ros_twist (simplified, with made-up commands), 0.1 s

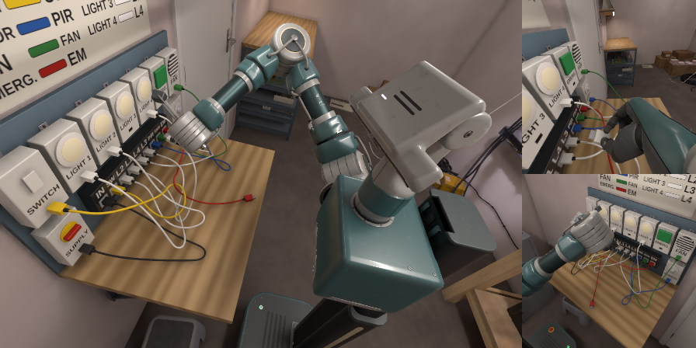R 548 -241 255, 63 -17 -76, -26 -97 0, 1, tips 13 34 123, 17 55 123, 7 44 64, -10 42 56, -22 42 51. Base. Camera 253 312 738, 3 -71 -71, -97 -19 15

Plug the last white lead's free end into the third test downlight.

twist: {linear: {x: 0.217, y: 0.000, z: -0.012}, angular: {x: 0.10, y: -0.02, z: 0.56}}
gripper: {position: 0.000}
thumb: {thumb_x: 0.000, thumb_y: 0.000, thumb_z: 0.000}
index: {index_x: 0.000, index_y: 0.000, index_z: 0.000}
middle: {middle_x: 0.000, middle_y: 0.000, middle_z: 0.000}
ring: {ring_x: 0.000, ring_y: 0.000, ring_z: 0.000}
little: {little_x: 0.000, little_y: 0.000, little_z: 0.000}
cmd_vel: {linear: {x: 0.000, y: 0.000}, angular: {z: 0.00}}
